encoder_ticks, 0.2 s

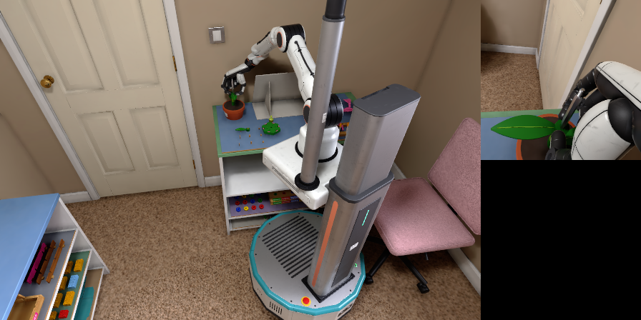R joints 15 57 66 -113 -67 125, 763 -17 898, -20 26 -94, 80 60 -1, 7, tips 25 46 155, 26 83 156, 9 64 89, -15 61 79, -31 60 72. Torso joints 576. Base. Camera -574 730 1766, 64 -37 -67, -53 -85 -4
2222,2692,2799,767,1282,3469,7,25,46,155,26,83,156,9,64,89,-15,61,79,-31,60,72,576,0,0,2048

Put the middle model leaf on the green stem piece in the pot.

2223,2704,2797,774,1287,3457,0,25,51,152,27,78,154,9,64,90,-15,62,79,-31,59,72,576,0,0,2048
